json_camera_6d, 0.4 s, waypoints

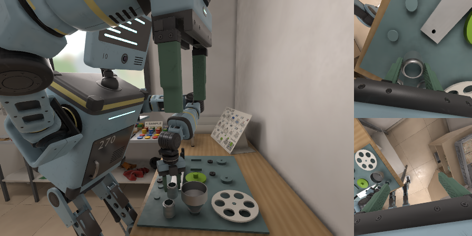R 18 -31 252, 5 98 21, -36 21 -91, 110. L -21 293 743, 4 98 21, 96 -10 27, 46. Base. Camera 517, -4 -98 -21
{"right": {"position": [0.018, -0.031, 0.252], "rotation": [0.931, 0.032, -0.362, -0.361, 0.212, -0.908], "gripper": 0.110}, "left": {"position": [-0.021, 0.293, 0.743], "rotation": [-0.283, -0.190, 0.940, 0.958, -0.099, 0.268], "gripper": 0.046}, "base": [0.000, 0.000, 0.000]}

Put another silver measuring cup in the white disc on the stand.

{"right": {"position": [0.018, -0.031, 0.252], "rotation": [0.931, 0.032, -0.362, -0.361, 0.211, -0.908], "gripper": 0.110}, "left": {"position": [0.027, 0.197, 0.862], "rotation": [-0.370, -0.182, 0.911, 0.928, -0.115, 0.354], "gripper": 0.035}, "base": [0.000, 0.000, 0.000]}
